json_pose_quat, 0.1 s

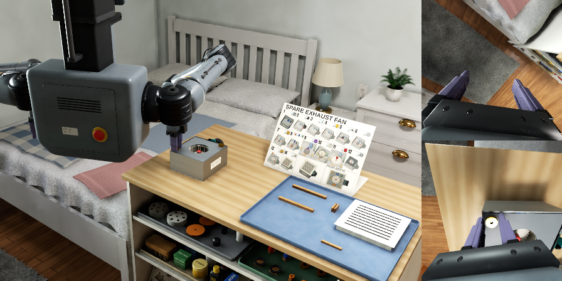R 499 -113 112, 0 0 -100, 98 -18 0, 32. L 331 401 182, 1 0 -100, 0 -100 0, 94. Base. Camera -1196 -618 1004, 88 18 -44, 21 -98 2
{"right": {"position": [0.499, -0.113, 0.112], "rotation": [0.000, -0.768, -0.640, -0.002], "gripper": 0.032}, "left": {"position": [0.331, 0.401, 0.182], "rotation": [0.000, -1.000, 0.002, -0.004], "gripper": 0.094}, "base": [0.000, 0.000, 0.000]}

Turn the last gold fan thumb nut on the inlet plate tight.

{"right": {"rotation": [0.000, -0.606, -0.795, -0.002]}, "left": {"position": [0.331, 0.401, 0.181]}}
